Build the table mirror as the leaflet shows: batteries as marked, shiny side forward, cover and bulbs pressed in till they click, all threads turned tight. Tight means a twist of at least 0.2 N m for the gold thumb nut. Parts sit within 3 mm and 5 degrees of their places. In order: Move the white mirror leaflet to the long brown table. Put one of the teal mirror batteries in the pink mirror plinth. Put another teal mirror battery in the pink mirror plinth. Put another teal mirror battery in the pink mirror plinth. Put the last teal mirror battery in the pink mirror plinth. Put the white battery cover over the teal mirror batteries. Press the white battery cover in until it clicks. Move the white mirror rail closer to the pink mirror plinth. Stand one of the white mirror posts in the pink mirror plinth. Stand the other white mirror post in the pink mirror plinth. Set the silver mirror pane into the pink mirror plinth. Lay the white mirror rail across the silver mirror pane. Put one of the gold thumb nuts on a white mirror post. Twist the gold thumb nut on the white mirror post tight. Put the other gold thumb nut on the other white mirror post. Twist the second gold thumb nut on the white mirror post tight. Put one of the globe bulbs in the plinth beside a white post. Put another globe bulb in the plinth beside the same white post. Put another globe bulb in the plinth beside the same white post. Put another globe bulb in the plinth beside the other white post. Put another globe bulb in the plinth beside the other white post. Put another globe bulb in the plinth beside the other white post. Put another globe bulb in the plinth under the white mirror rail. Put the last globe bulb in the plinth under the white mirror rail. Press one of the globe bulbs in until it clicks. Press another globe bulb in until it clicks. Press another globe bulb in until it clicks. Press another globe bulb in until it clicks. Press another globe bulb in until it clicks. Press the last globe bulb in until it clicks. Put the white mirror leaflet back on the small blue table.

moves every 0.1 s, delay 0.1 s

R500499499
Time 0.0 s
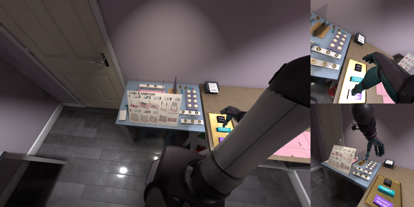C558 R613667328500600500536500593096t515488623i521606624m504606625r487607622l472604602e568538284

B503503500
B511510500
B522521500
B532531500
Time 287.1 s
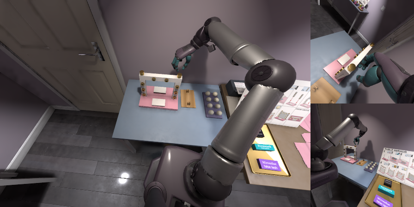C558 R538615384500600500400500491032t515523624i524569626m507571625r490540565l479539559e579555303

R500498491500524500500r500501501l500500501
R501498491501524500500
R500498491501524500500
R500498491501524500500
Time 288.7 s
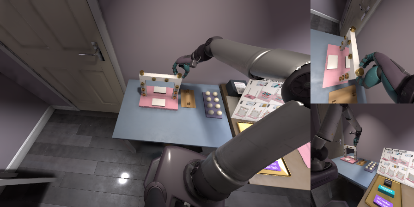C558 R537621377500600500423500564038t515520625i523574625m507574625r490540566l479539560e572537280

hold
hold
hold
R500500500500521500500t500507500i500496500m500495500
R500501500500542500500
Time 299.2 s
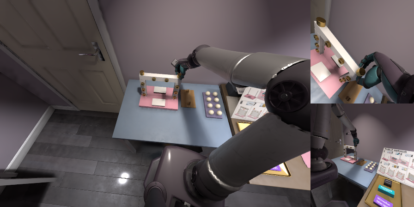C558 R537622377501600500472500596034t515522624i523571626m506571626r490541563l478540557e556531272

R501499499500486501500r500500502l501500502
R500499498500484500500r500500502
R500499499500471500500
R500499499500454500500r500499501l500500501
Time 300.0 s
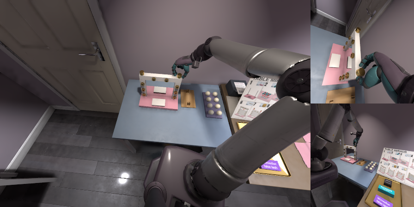C558 R537622377501600500407501536034t515522624i523571626m506571626r490540566l478539559e576543288

R502500499500427501500t500504501i500494500m500494500
R501500499500428500500
R501500499499443500500t500506500i500494500m500494500
R501500499499466500500t500506500i500494500m500494500
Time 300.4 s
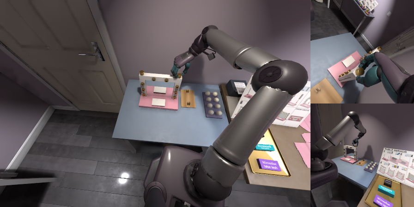C558 R537621377499600501409500458024t515526625i524565626m506565626r490540566l478539559e579559306

Rt500506500i500499500m500494500
R501500498t500500499m500494499
Rt500506498i499494498m500497498
Rt501512496i499490497m500495497r500500498l501500498
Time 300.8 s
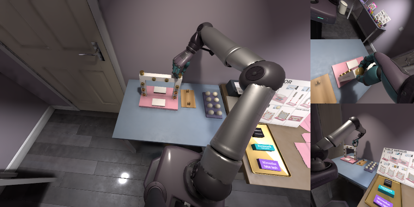C558 R537622377499600500415499447020t515527625i524565626m506561626r490540566l478539559e578561310

R501500498500503499500t501519495i499489497m500493497r500500497
R501500498500514499500m500493497l501500497
R501500498500525500500t502517495r500500497e505482481
R501500498500533500500r500500497l501500498
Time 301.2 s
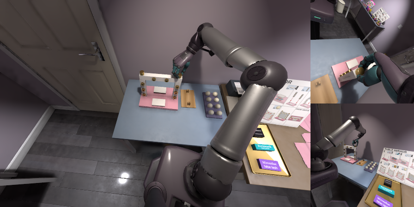C558 R537622377500600500409500458018t513529624i524563626m506561625r490540563l479540556e579559307

R501500498500535500500t504517495i498490497l500500498
R501500498500537500500t505517495r500500497l500500498
R501500498500537500500
R500500498500537500500r500501497l500501498
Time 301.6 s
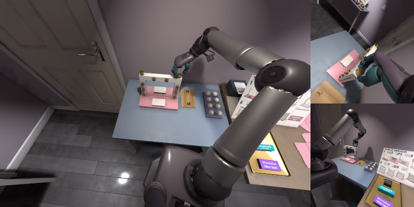C558 R537622377500600500400500497018t513529624i524563626m506561625r490540559l479540554e579551297

R500500498500537500500
R500500498500537500500
R500500498501537500500t506517495r500501498l500501498
R500500497501537500500
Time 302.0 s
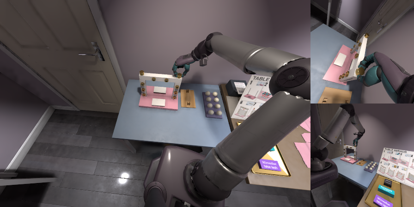C558 R537622378500600500407500537018t514529624i524563626m506561625r490541557l478541552e576543288

R499500497501535500500
R499499497500528501500r500502499
R499499498500521501500
R499500498500515501500
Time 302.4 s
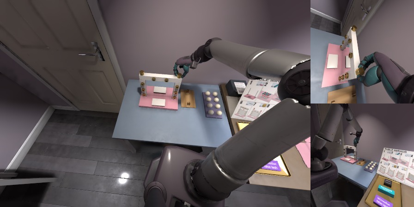C558 R538622377500600500425500566018t514529624i524563626m506561625r490543556l478541551e570537280

R498500498500513500500
R498499498500512500500
R498500498500515500500
R498500498500522500500
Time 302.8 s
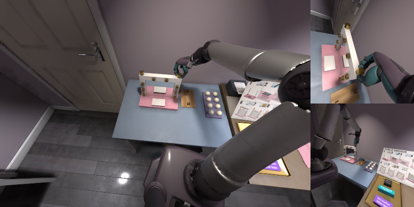C558 R538622378500600500436500577018t514529624i524563626m506561625r490543556l478541551e567535278

R498500497500529500500
R497500497500534500500
R497500498500536500500
R497500498500537500500
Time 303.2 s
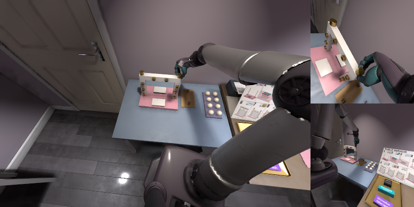C558 R538622377500600500466500594018t514529624i524563626m506561625r490543556l478541551e557532273

R497500498500537500500t507518495i498490497
R497500498501537500500
R497500498501537500500
R496500499501537500500
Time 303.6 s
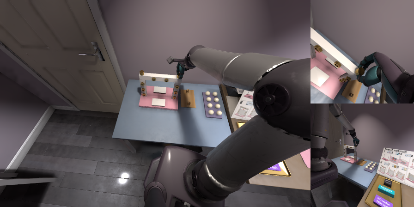C558 R538622377500600500508500600018t515529624i524563626m506561625r490543556l478541551e546530271

R496500499500529500500t504512497i499493498m500496498
R496500499500506500500t501503500i500498500m500499500
R497500499500483500500t500498500i500502500m500501500
R497500499500466500500t501496500i500504500m500503500
